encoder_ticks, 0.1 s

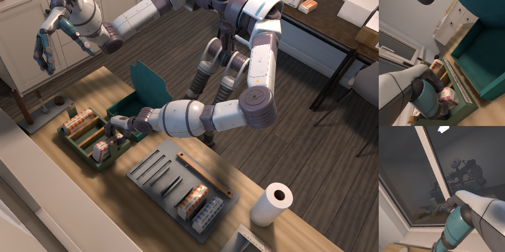R joints 81 18 -13 99 56 -82 56, 819 -56 589, 9 82 -56, 99 -2 13, 119, tips 21 -14 152, 30 130 154, 6 130 155. L joints 112 34 -118 98 81 -15 -27, 737 -18 86, 40 -6 -92, -2 100 -8, 26, tips 22 -35 153, 33 -80 154, 9 -82 154. Torso joints 489. Camera 1156 614 1230, -51 -31 -81, -64 76 11
2967,2254,1901,3176,2684,1110,2680,119,21,-14,152,30,130,154,6,130,155,3320,2431,701,3162,2968,1875,1745,26,22,-35,153,33,-80,154,9,-82,154,489

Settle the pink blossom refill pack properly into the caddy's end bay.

2963,2254,1900,3176,2683,1112,2679,119,21,-14,152,30,130,154,6,130,155,3311,2434,712,3151,3063,1868,1663,7,23,-45,150,33,-76,153,8,-76,152,491
